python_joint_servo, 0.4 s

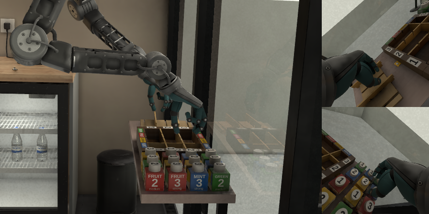R joints -31 22 3 119 22 -50 -3, 357 -303 166, 0 0 -100, 99 17 0, 42, tips 15 18 124, 24 75 125, 6 76 125, -10 40 66. L joints -15 55 -40 111 -4 -34 54, 328 255 101, 1 0 -100, -97 26 -1, 20, tips 15 -29 125, 24 -64 125, 7 -64 126, -10 -40 66. Torso joints 610. Base. Camera 116 -1829 582, 10 97 -22, 99 -10 4
right.servo_j([-0.548, 0.380, 0.060, 2.072, 0.389, -0.868, -0.052])
right.gripper.move(0.042)
right.move_thumb(0.015, 0.018, 0.124)
right.move_index(0.024, 0.075, 0.125)
right.move_middle(0.006, 0.076, 0.125)
right.move_ring(-0.010, 0.040, 0.066)
left.servo_j([-0.263, 0.952, -0.696, 1.935, -0.076, -0.594, 0.947])
left.gripper.move(0.020)
left.move_thumb(0.015, -0.029, 0.125)
left.move_index(0.024, -0.064, 0.125)
left.move_middle(0.007, -0.064, 0.126)
left.move_ring(-0.010, -0.040, 0.066)
torso.move(0.610)
base.move(0.000, 0.000, 0.000)

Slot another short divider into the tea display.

right.servo_j([-0.547, 0.379, 0.060, 2.071, 0.388, -0.868, -0.052])
right.move_thumb(0.015, 0.019, 0.125)
right.move_middle(0.006, 0.075, 0.125)
left.servo_j([-0.354, 0.953, -0.595, 1.872, -0.153, -0.598, 1.134])
left.move_index(0.023, -0.064, 0.125)
left.move_middle(0.007, -0.065, 0.125)
